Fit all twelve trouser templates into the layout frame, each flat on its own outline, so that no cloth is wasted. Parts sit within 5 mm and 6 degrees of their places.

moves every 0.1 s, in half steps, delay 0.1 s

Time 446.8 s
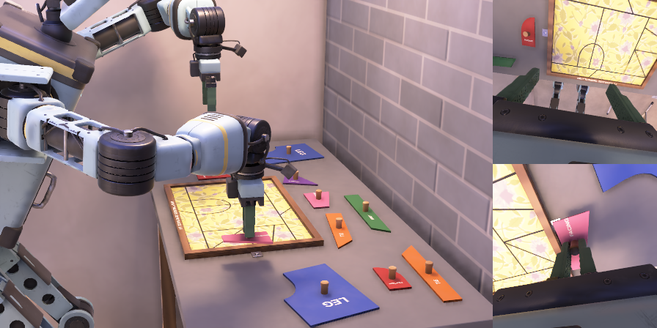C519 R505655595500600500499500400014e455596538 L479611683500600500515500401110e442558751

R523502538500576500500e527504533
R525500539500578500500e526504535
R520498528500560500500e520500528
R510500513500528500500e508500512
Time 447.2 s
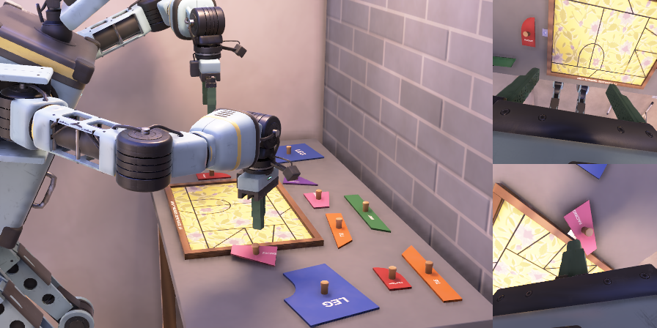C519 R511654603500600500447500415000e460597545 L479611683500600500515500401110e442558751

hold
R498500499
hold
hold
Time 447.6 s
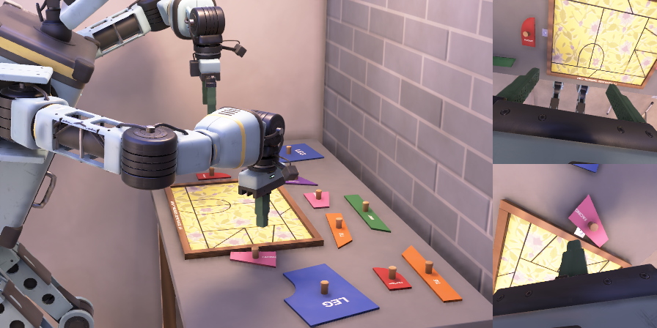C519 R511655603500600500441500419000e460597545 L479611683500600500515500401110e442558751

R495500487508474497534
R489502471514446493500
R485504463516434489500
R487508466516436487500
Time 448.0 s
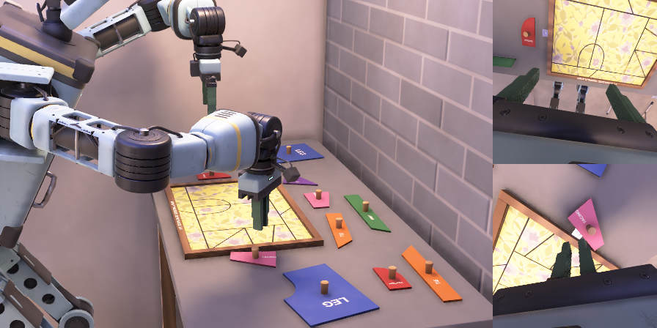C519 R509655599503600509470509405034e454597538 L479611683500600500515500401110e442558751

R489516471510458491500
R491522476503482497500
R494516484
hold
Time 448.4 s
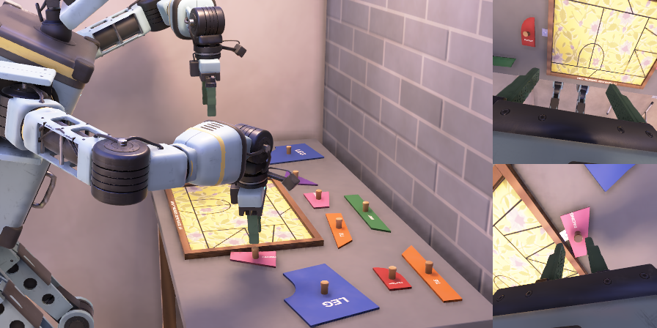C519 R507658594505599514489515402034e449599532 L479611683500600500515500401110e442558751

hold
hold
R501518503
R502538505
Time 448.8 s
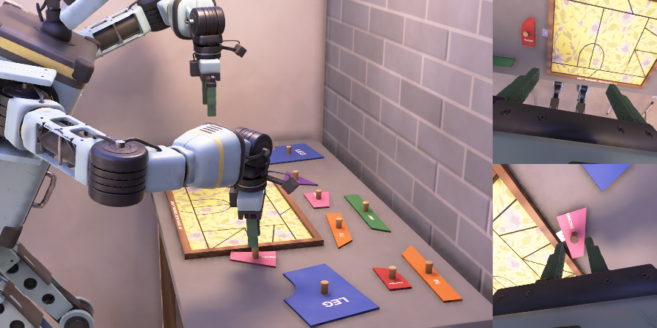C519 R507660594505599514489514402034e449599533 L479611683500600500515500401110e442558751

R503546508e509510510
R503538508
R500522504
hold
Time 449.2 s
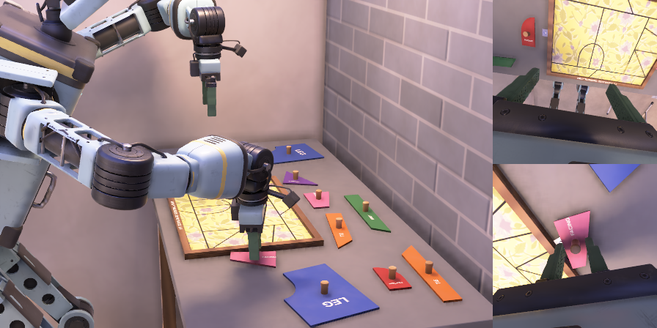C519 R507668595505599514489514402034e450602534 L479611683500600500515500401110e442558751

hold
hold
R502500501500500500466
hold
R500500500
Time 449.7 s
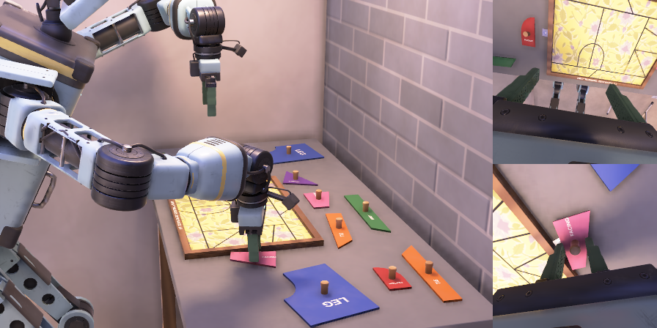C519 R508668595505599514489514402023e450602534 L479611683500600500515500401110e442558751

hold
hold
hold
R500486500497500501500
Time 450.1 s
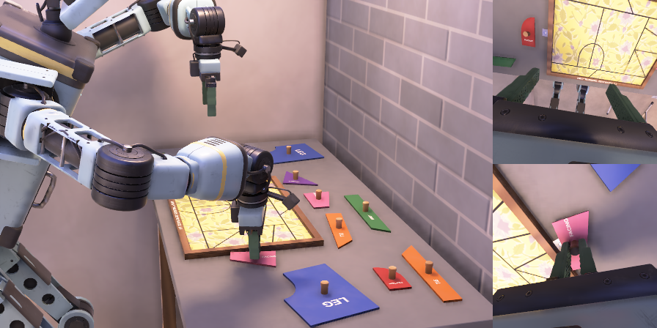C519 R507668595505599514489514402014e450602534 L479611683500600500515500401110e442558751

R500462500489500504500
R501444503484500506500
R501438503482500507500
R506450511485514504500
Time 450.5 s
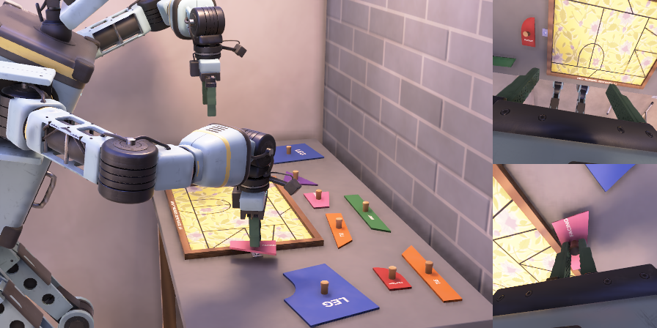C519 R508658595501600504488504401014e454598537 L479611683500600500515500401110e442558751

R516476529492534503500
R523496538497552501500
R524500541500564500500e526498535
R522500540501572498500e524498535
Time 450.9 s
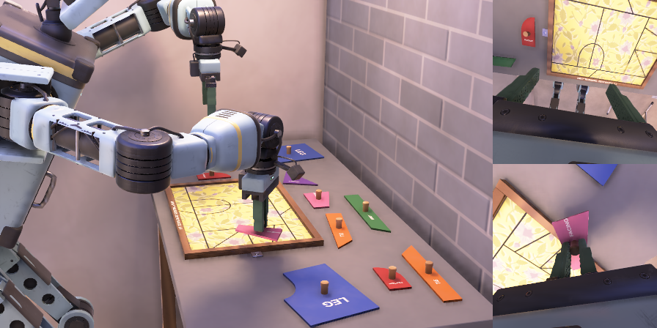C519 R512654603500600501449501414014e460597545 L479611683500600500515500401110e442558751

R522500540503574499500e521504533
R521502537502572501500e522504536
R521500537500572500500
R522500540500572500500
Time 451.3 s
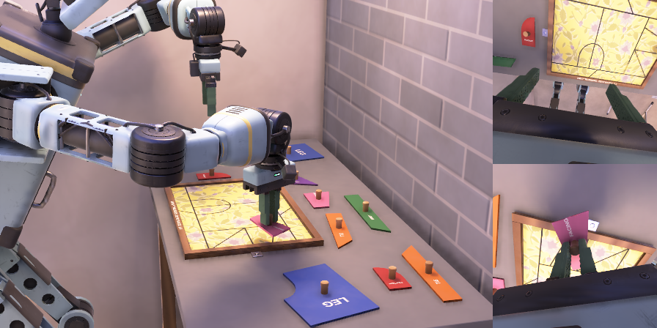C519 R517655612500600501412501453014e464598552 L479611683500600500515500401110e442558751

R525502543500574500500
R526510546500558500500
R528520551500530500500
R524530541
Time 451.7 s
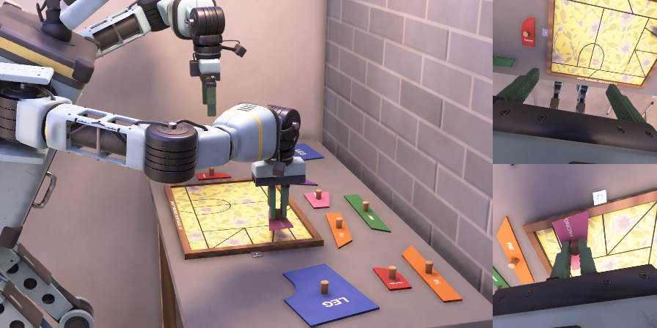C519 R522657622500600501401500485014e469600563 L479611683500600500515500401110e442558751

R512536523501502498500e510510528
R504532506
R500516500
hold
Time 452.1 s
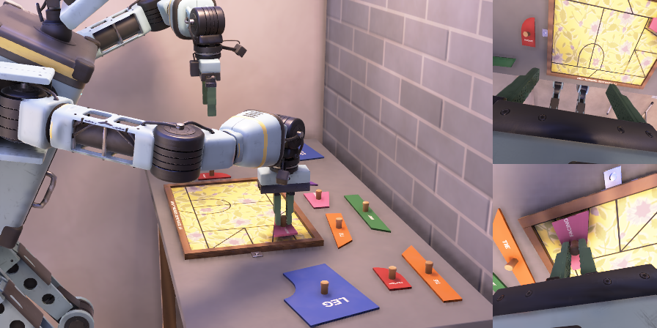C519 R523663623500600502401501485014e470602567 L479611682500600500515500401110e442558751

hold
hold
R497504501497502501500
R497510503497504501500
R497514503
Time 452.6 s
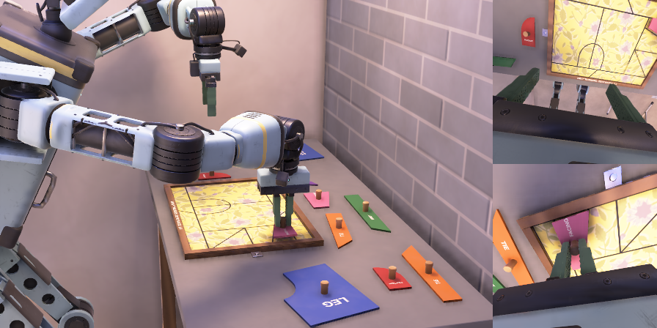C519 R523663624500600501401500486014e470602567 L479611683500600500515500401110e442558751

R498514499
R500510496
R502506496
hold
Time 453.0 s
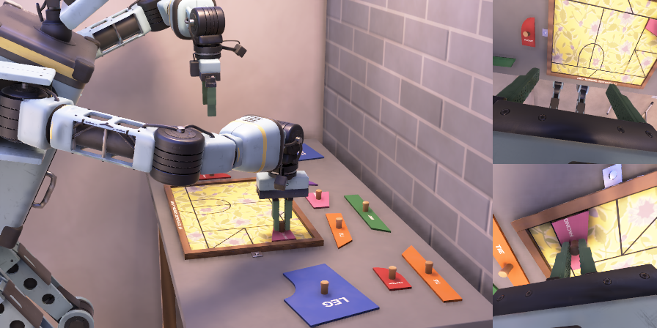C519 R523666623500600501401500487014e470603567 L479611683500600500515500401110e442558751

R500502500
hold
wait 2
R500500500500500500520 L500500500500500500460
L500500500500500500460
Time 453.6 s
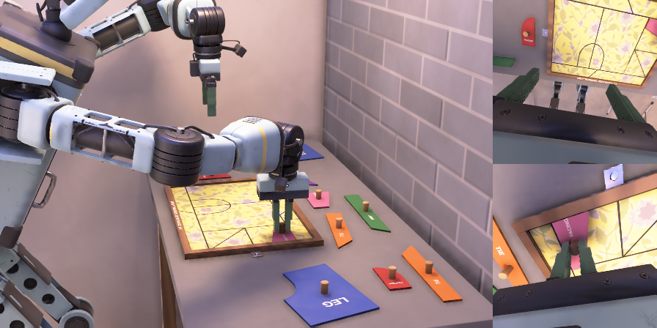C519 R523666623500600501401500487014e470603567 L479611683500600500515500401110e442558751

L500500500500500500460
L500500500500500500460
L500500500500500500460
hold
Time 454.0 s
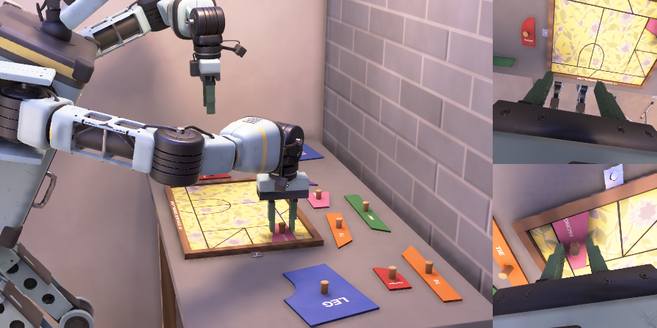C519 R523666623500600501401500487034e470603567 L479611683500600500515500401046e442558751

hold
hold
R502484501 L496506514
R506458502 L489518536500498500500
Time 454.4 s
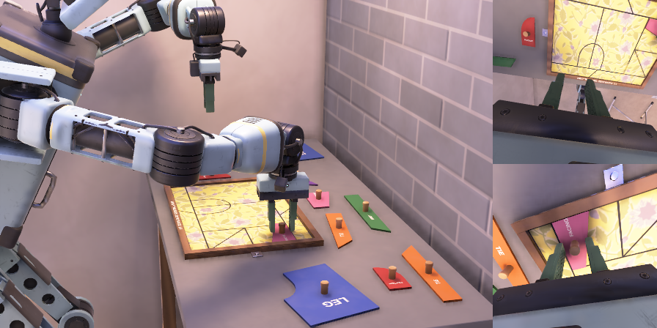C519 R523666623500600500401500487034e470603567 L479611683500600500515500401035e442558752

R514448508500484500500 L482530562500496500500
R522460514500454500500 L477538579500492500500
R528478516499430502500 L474544591500488500500e453520578
R529488515500422500500 L470548598500486500500
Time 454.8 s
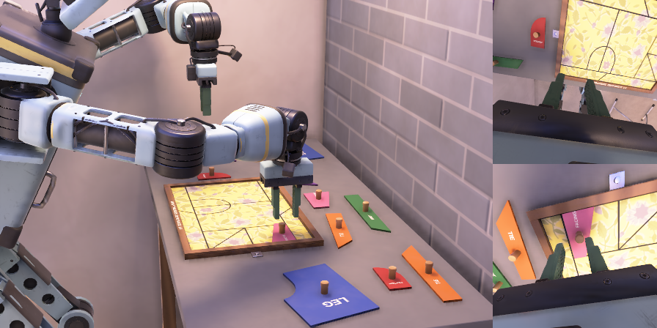C519 R526657625500600501406500465034e472599572 L475618697501600500519500402035e435562766

R521494511500438500500 L475536577500488500500
R509496504500468500500 L488518538
hold
R502502496
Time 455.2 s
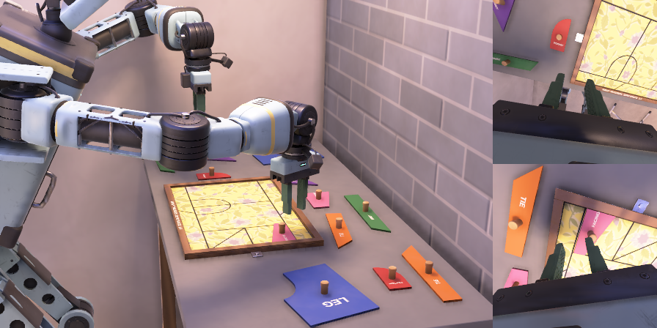C519 R530656627500600501425500434034e473599575 L471624710501600499526499403035e428566774

hold
hold
hold
hold
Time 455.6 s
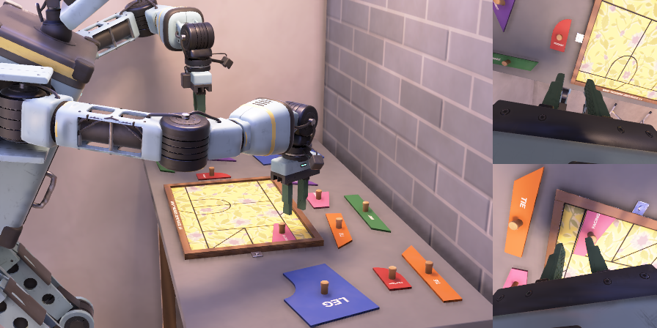C519 R530656627500600501424500435034e473599575 L471624710501600500526499403035e429566774

B501497503
B503493507
B506488513
B509483518
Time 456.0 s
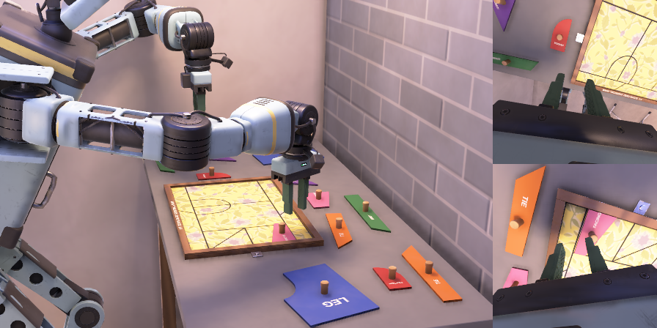C519 R532656628500600500426500433034e476599575 L472624709501600500527499404035e428566773

B511478523
B513474527
B514470531
B516467534
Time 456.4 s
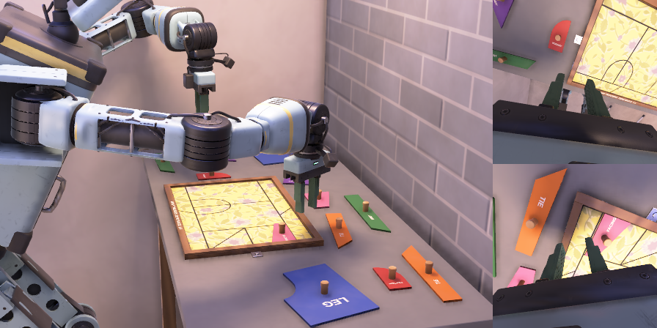C519 R541656631500600500431500428034e489599574 L474624708501600500535499406035e425566768

B517466536
B519464538
B519464539
B519463539
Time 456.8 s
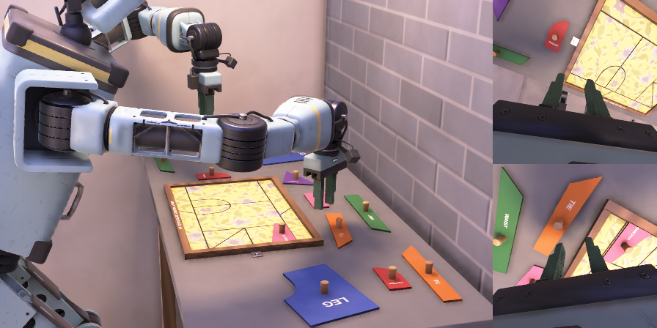C519 R552656637500600500440500420034e507599575 L477624706501600500545499411035e422566760

B518464537
B517466536
B516468534
B515471532
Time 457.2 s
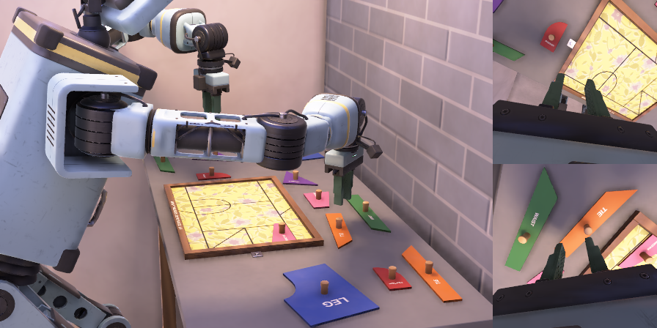C519 R562656643499600500448500415034e525599577 L481624704501600500554500416035e420566752

B513474528
B511478523
B508482518
B506487514
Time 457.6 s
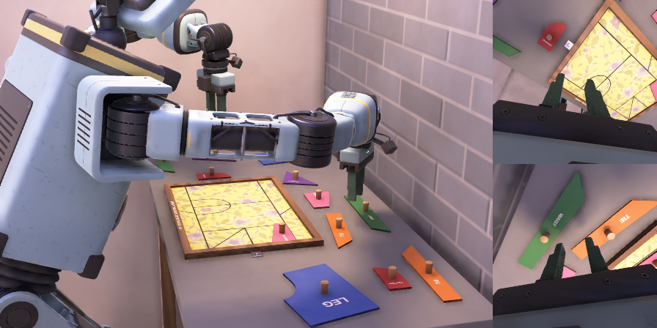C519 R569656649499600500454500411034e536599580 L483624703501600500560500420035e419566747

B504492509
hold
hold
hold
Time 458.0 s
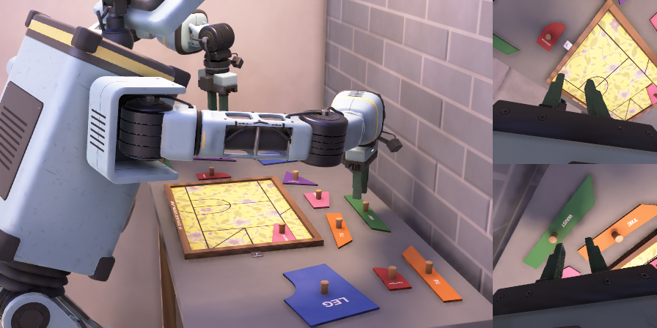C519 R571656651499600500456500410034e539599581 L484624703501600500562500421035e419566746

hold
hold
hold
hold
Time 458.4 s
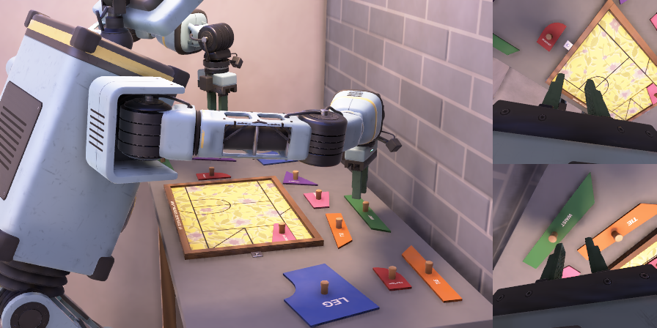C519 R571656651499600500456500410034e538599581 L484624703501600500562500421035e419566746

R501500503500496500500 L497502503
R505500509500472500500 L483512519500498500500
R510500517500444500500 L468524538500496500500
R512500523500430500500 L454534556500492500500
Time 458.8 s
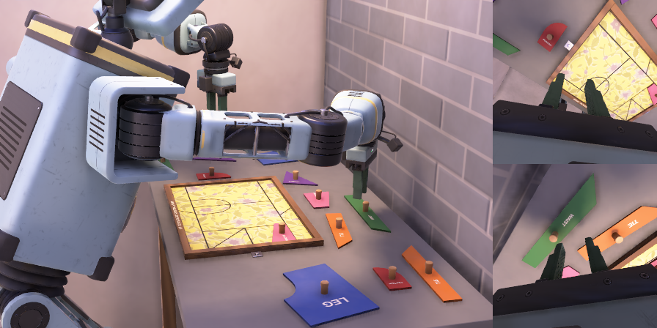C519 R572656652499600500476500403034e538599583 L481627707501600500563500422035e414568748

R513500521502428501500 L445538567500490500500
R512502518502426501500 L438542573500486500500e413532523
R512504518501430498500 L433546578500484500500e410532517
R512512523501452498500 L431548579500484500500e406530511
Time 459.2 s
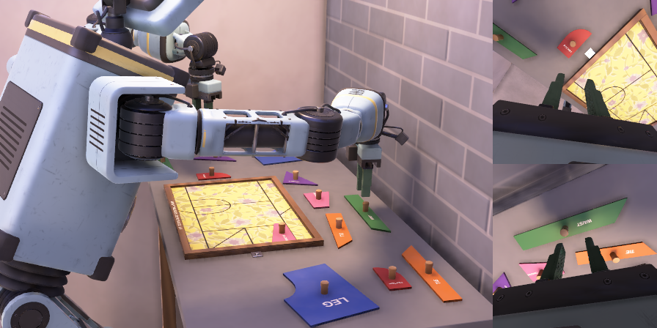C519 R574656656499600501522501403034e536599589 L470634721501600500569499428035e397575753

R513520521500480500500 L431548579499482502500
R508520512 L433550580501482503500
L434546581502484501500
R502500501501500498500 L435544574500484500500
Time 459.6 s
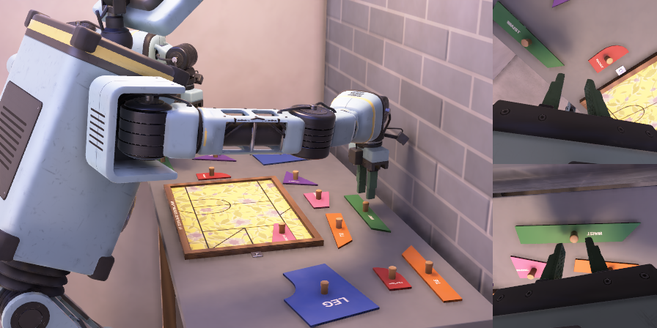C519 R576660660499600501537501407034e534600595 L454646740501600500579500438035e378582754

L439542570500486500500
R500500500 L450542561502490501500
L459540550502494501500
L469538537
